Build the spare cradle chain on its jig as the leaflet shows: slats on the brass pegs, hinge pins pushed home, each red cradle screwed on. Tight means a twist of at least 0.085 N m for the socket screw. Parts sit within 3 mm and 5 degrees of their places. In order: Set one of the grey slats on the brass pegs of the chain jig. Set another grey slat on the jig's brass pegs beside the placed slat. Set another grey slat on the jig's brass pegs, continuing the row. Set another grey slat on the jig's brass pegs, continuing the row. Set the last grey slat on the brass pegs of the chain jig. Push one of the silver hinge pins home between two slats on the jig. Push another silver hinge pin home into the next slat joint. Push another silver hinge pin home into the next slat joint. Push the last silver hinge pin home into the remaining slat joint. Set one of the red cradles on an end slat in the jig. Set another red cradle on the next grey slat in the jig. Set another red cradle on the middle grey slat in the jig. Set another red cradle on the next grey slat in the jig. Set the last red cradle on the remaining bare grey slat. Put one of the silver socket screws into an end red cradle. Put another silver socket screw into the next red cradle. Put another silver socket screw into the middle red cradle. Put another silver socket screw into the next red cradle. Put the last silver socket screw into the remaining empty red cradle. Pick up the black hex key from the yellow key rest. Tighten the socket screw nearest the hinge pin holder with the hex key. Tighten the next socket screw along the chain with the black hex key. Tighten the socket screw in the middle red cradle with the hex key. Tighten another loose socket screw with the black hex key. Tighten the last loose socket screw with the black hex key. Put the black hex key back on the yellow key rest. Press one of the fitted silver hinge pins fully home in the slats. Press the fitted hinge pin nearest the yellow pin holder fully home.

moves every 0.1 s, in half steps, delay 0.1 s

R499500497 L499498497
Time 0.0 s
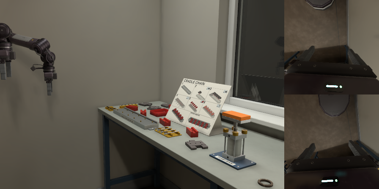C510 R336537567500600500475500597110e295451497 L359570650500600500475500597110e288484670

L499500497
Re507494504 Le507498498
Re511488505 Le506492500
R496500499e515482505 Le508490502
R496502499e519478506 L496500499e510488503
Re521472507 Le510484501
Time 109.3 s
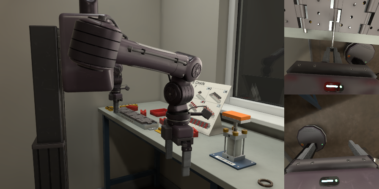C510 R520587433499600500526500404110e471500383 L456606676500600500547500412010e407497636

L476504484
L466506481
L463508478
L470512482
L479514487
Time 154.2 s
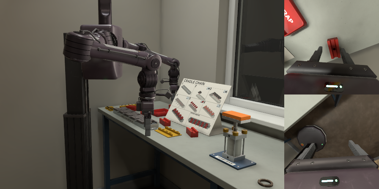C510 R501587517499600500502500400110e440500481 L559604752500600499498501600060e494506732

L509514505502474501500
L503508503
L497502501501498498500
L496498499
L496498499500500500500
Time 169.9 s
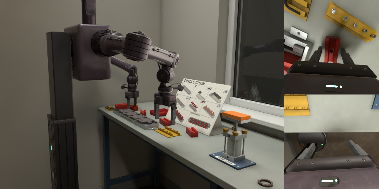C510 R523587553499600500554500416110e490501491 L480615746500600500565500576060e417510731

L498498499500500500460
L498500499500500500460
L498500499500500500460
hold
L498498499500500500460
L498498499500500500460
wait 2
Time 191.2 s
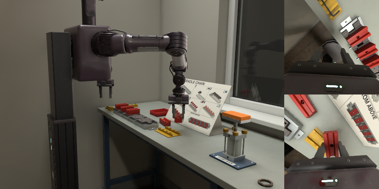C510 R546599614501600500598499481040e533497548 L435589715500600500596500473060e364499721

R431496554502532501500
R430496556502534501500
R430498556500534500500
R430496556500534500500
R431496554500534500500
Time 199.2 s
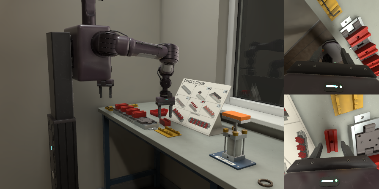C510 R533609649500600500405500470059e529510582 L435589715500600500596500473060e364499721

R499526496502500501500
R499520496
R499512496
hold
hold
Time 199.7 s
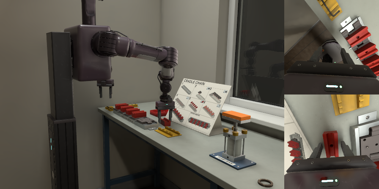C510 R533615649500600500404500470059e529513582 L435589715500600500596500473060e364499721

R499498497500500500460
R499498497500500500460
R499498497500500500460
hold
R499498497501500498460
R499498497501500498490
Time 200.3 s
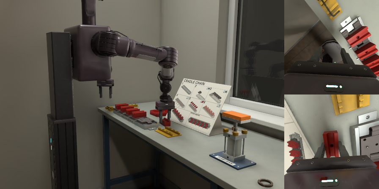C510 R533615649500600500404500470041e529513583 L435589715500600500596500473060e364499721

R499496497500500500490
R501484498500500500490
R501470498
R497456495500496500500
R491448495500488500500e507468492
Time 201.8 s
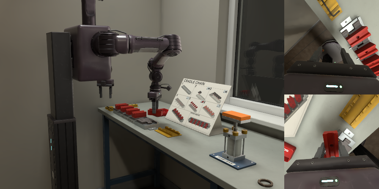C510 R517598644500600500471500404040e532498578 L435589715500600500596500473060e364499721

R461496484500432500500
R461496484500434500500
R463502484500438500500
R468506488500446500500
R478512491499462502500e496494513
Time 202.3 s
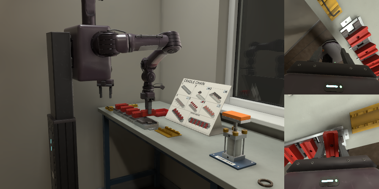C510 R506599640500600500533500405040e531495580 L434589715500600500596500473060e364499721

R485514493499476502500
R493508496
R497502497
R499500497503500499500
hold
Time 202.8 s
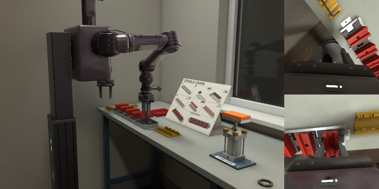C510 R503601639500600500547500412040e531494582 L435589715500600500596500473060e364499721

R499498497500500500500
hold
hold
hold
R501500498
R501504498
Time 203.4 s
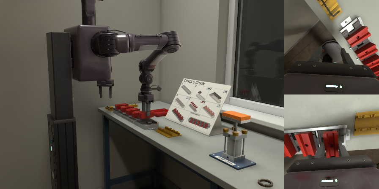C510 R503601639500600500547500412040e531494581 L435589715500600500596500473060e364499721

R499506497
R499506497
R499508497
R499508497
R499508497
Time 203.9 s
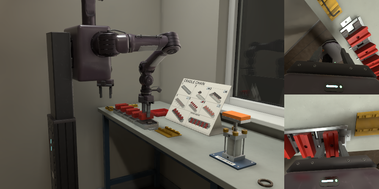C510 R503603639500600500547500412040e530496582 L435589715500600500596500473060e364499721

R499508497
R499508496
R499506497
R501502498
hold
hold
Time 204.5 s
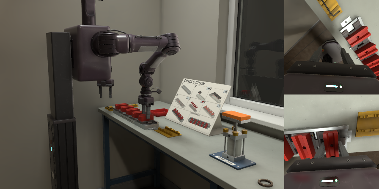C510 R503605639500600500547500412040e530497582 L434589715500600500596500473060e364499721

R499498497
hold
hold
hold
R499500497500500500519 L499498497500500500466
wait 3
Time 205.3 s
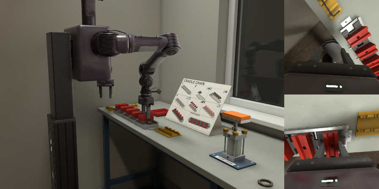C510 R503605639500600500547500412040e530497582 L435589715500600499596500473058e364499721

hold
R501498498
hold
hold
R499492497 L502498501500502500500
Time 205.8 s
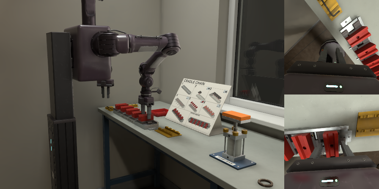C510 R503605640500600500547500412059e530497582 L435589715500600499596500473026e365499721

R499474497 L507502513500508500500
R501462490500502500500 L516508530500516500500
R504466474500508500500 L528514551500526500500
R509474457500516500500 L535518568503534499500
R515482440500522500500 L541520576503538499500
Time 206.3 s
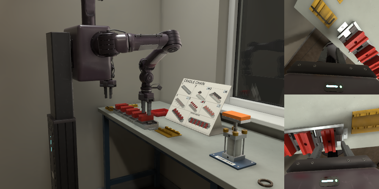C510 R504598636500600500543500410059e531494579 L439592724500600499591500458026e369499724

R516486423500528500500 L541520578502540501500
R517488413500530500500 L542522580500540500500
R520490410500532500500e501492408 L541522578500540500500
R518492407500534500500e494490406 L539522575503540499500e566500516
R518490407500534500500 L538522573503538499500
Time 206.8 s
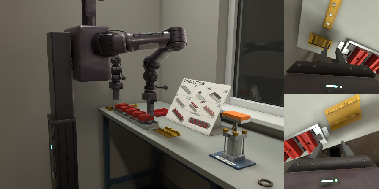C510 R509595614500600500516500401059e534491556 L451599746500600499569500427026e384500730

R519490405500534500500 L537522570503534499500
R519492405498534499500 L527528555502528501500
R521490406498534499500 L518524535502518501500
R519492405500534500500 L509518518501510498500
R519492405500534500500 L503508505
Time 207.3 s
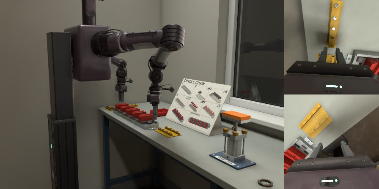C510 R514593592500600500486500401059e526491526 L459605761499600500549500413026e400501733

R519490405500534500500
R521490406500534500500
R518492407498534499500
R519492412498532499500
R518494424500528500500
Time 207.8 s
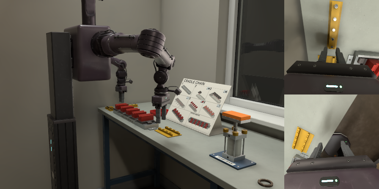C510 R520590563500600500452500412059e503498498 L459606762500600500547500412026e400501733

R511496445500520500500
R506496466498512499500
Re501494498
hold
R498500499
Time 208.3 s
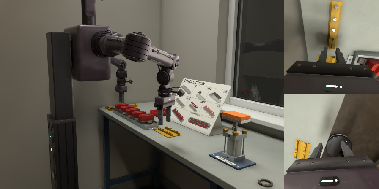C510 R523589553500600500441500419059e490501491 L459606762500600500547500412026e401501733

hold
L497500497
L497506497
L498512499
L500518500
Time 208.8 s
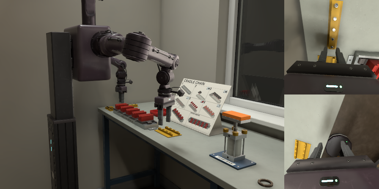C510 R523589553500600500441500419059e490501491 L459607762500600500547500412026e401502733

L501520498501500503500
L499516497
L499510497500500500500
hold
hold
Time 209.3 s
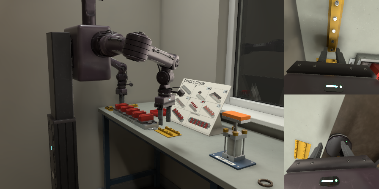C510 R523589553500600500441500419059e490501491 L460612762499600500547501412026e403503733

hold
L498500499500500500474
hold
L499498497
hold
hold
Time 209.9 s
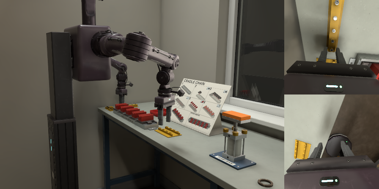C510 R523589553500600500441500419059e490501491 L459612762499600500547500412022e403504733

hold
hold
hold
L498496499
L498484499
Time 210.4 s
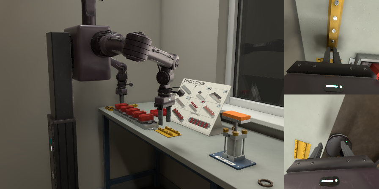C510 R523589553500600500441500419059e490501491 L459612762499600500547500412008e403504733

L499470497
L499460497
L501454498
L498452493
L499452483
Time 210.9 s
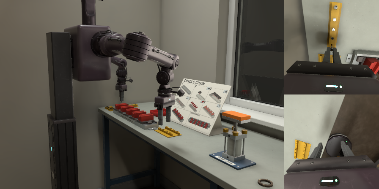C510 R523589553500600500441500419059e490501491 L460602762500600500547500412008e400501733

L501452469
L502456453
L501464437
L502474425
L504484413
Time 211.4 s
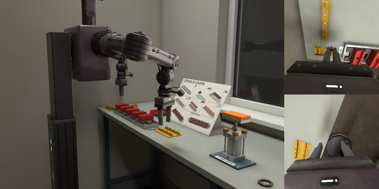C510 R523589553500600500441500419059e490501491 L460591750500600501547501412008e394498732

L503492409e496494501
L503496409e502494501
L505500411e510498501
L503506415
L502510432
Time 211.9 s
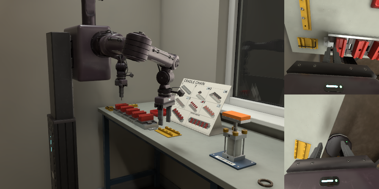C510 R523589553500600500441500419059e490501491 L462590725499600501547501412008e392497732

L502514454
L501512477499502497500
L497506491
hold
L498500499
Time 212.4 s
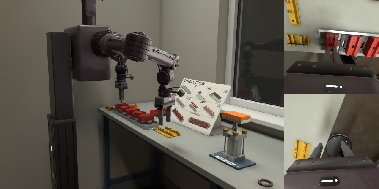C510 R523589553500600500441500419059e490501491 L462593716500600500546500411008e395498732

hold
hold
L497502501
L497504501502498501500
L497504501
L497506501
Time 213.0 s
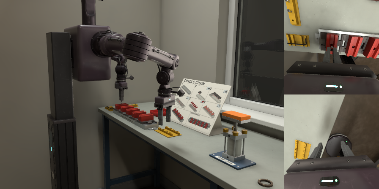C510 R523589553500600500441500419059e490501491 L462594717500600501547501412008e395499732

L498508499
L498510499
L498510499
L498508499
L498508499
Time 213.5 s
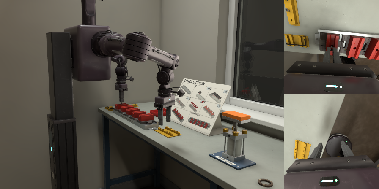C510 R523589553500600500441500419059e490501491 L462596717500600501547501412008e396499733

L498510499
L498510499
L498508499
L498508499
L498510499
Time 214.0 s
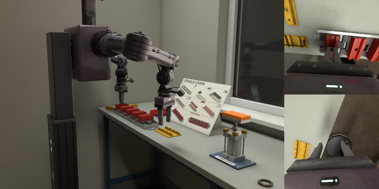C510 R523589553500600500441500419059e490501491 L462599717500600501547501412008e397500733

L498510499
L500508500
hold
L498500499
hold
